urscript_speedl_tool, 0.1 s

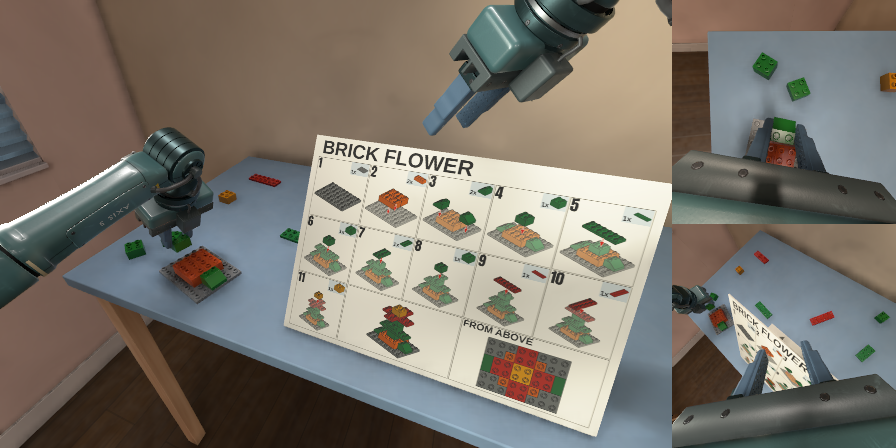R 136 109 371, -31 81 50, 86 1 52, 46. L -302 358 471, -36 89 28, 62 1 79, 30. Base. Head -11 35. Camera 421, 0 57 82, 100 0 0

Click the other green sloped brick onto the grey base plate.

speedl(in_tool([0.000, 0.000, 0.000, 0.00, 0.00, 0.00]), a=5) # right
rq_move(148) # right
speedl(in_tool([-0.023, -0.004, 0.023, 0.00, 0.00, 0.00]), a=5) # left
rq_move(255) # left
set_base([0.000, 0.000, 0.00])
set_head([0.00, 0.00])
